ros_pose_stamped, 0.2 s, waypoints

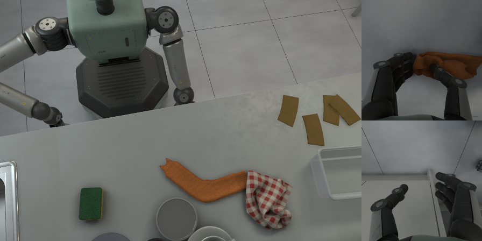R 410 -304 351, 21 2 -98, -10 100 0, 59, tips 0 -39 145, 23 37 146, 0 37 146, -23 37 146. L 498 165 21, 0 6 -100, -1 100 6, 35, tips 0 26 144, 23 -27 146, 0 -27 146, -23 -27 146. Base. Camera 927 49 1786, -34 14 -93, 21 98 7
right_pose: {position: {x: 0.4103, y: -0.3039, z: 0.3514}, orientation: {x: -0.049, y: 0.993, z: 0.004, w: 0.105}}
right_gripper: {position: 0.0588}
right_thumb: {thumb_x: 0.0000, thumb_y: -0.0392, thumb_z: 0.1448}
right_index: {index_x: 0.0230, index_y: 0.0373, index_z: 0.1463}
right_middle: {middle_x: 0.0000, middle_y: 0.0373, middle_z: 0.1463}
right_ring: {ring_x: -0.0230, ring_y: 0.0373, ring_z: 0.1463}
left_pose: {position: {x: 0.4982, y: 0.1651, z: 0.0215}, orientation: {x: 0.007, y: -0.999, z: -0.032, w: 0.002}}
left_gripper: {position: 0.0347}
left_thumb: {thumb_x: 0.0000, thumb_y: 0.0256, thumb_z: 0.1444}
left_index: {index_x: 0.0230, index_y: -0.0268, index_z: 0.1464}
left_middle: {middle_x: 0.0000, middle_y: -0.0268, middle_z: 0.1464}
left_ring: {ring_x: -0.0230, ring_y: -0.0269, ring_z: 0.1464}
base: {forward: 0.0000, left: 0.0000, turn_left: 0.000}

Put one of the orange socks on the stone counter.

right_pose: {position: {x: 0.4103, y: -0.3038, z: 0.3513}, orientation: {x: -0.049, y: 0.993, z: 0.004, w: 0.105}}
right_gripper: {position: 0.0592}
right_thumb: {thumb_x: 0.0000, thumb_y: -0.0396, thumb_z: 0.1448}
right_index: {index_x: 0.0230, index_y: 0.0370, index_z: 0.1463}
right_middle: {middle_x: 0.0000, middle_y: 0.0370, middle_z: 0.1463}
right_ring: {ring_x: -0.0230, ring_y: 0.0370, ring_z: 0.1463}
left_pose: {position: {x: 0.4979, y: 0.1672, z: 0.0217}, orientation: {x: 0.007, y: -0.999, z: -0.032, w: 0.002}}
left_gripper: {position: 0.0263}
left_thumb: {thumb_x: 0.0000, thumb_y: 0.0217, thumb_z: 0.1443}
left_index: {index_x: 0.0230, index_y: -0.0218, index_z: 0.1464}
left_middle: {middle_x: 0.0000, middle_y: -0.0218, middle_z: 0.1464}
left_ring: {ring_x: -0.0230, ring_y: -0.0218, ring_z: 0.1464}
